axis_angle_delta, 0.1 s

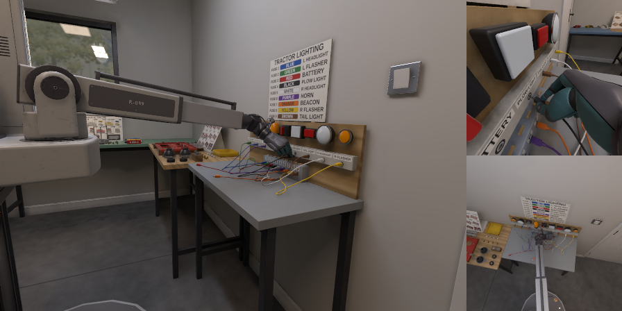R 918 -59 898, 62 -10 -78, -16 -99 0, 0, tips 18 41 122, 16 62 122, 7 32 69, -8 29 64, -17 31 56. Base. Camera 88 -805 1074, 56 81 -17, 83 -56 2

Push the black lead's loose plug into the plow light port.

position: 0.1 0.0 0.0; rotation: -0.03 -0.40 0.91 0.2; thumb: 0.2 2.3 -1.2; index: 0.4 -2.4 -0.8; middle: 0.0 0.0 0.0; ring: 0.0 0.0 -0.1; little: 0.0 0.0 0.1
base: 0.0 0.0 0.0
